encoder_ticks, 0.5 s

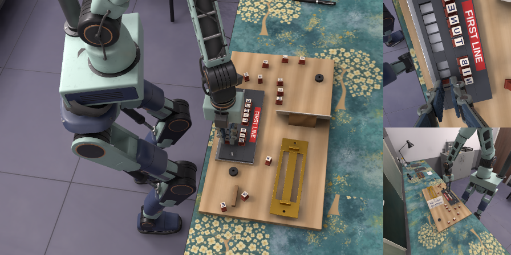R joints 4 33 -37 130 44 30 28, 324 -215 63, 1 1 -100, 97 -25 1, 13. Torso joints 324. Camera 319 -952 1270, -6 54 -84, 99 -5 -11
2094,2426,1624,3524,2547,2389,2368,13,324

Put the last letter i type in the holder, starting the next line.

2094,2431,1624,3522,2547,2384,2369,9,324
